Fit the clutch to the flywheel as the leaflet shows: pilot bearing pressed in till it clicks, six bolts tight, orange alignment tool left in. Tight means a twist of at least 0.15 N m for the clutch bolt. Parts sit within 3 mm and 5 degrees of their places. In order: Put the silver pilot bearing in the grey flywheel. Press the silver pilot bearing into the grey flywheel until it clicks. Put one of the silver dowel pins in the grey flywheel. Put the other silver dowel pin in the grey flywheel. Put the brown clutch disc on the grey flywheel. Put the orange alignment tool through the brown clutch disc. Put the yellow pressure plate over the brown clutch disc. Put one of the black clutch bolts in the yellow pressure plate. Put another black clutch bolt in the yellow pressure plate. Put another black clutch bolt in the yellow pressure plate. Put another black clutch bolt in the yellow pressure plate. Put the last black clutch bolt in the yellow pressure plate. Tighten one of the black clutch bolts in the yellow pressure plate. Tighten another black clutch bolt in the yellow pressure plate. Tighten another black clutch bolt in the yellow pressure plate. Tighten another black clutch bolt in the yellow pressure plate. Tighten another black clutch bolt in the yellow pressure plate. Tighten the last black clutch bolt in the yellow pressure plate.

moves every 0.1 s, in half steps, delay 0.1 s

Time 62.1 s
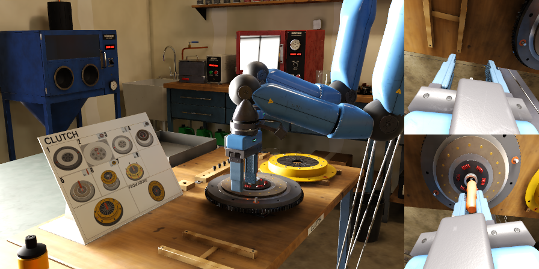C513 R538593567500600500527500596020e610554596 L524596501500600500555500584060e602554494

R498526500
R500526500
R502522500
R502520500
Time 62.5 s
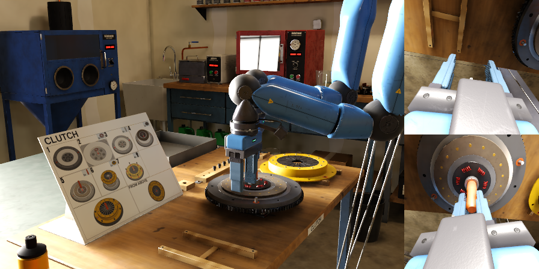C513 R538599567500600500527500596020e611554596 L524596501500600500555500584060e602554494

R500520502
R500520502
R500516500
R502510500
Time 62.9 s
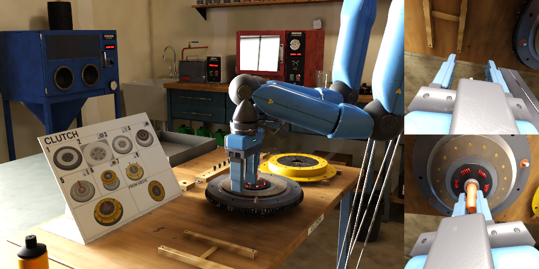C513 R538603567500600500527500596020e612554597 L524596501500600500555500584060e602554494

hold
hold
R500502500500500498516
hold
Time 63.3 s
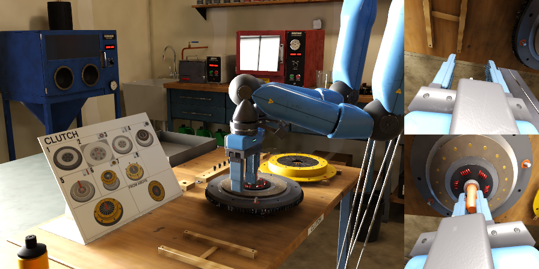C513 R538605567499600500527500596020e612554597 L524596501500600500555500584060e602554494

hold
hold
hold
hold
R500488500
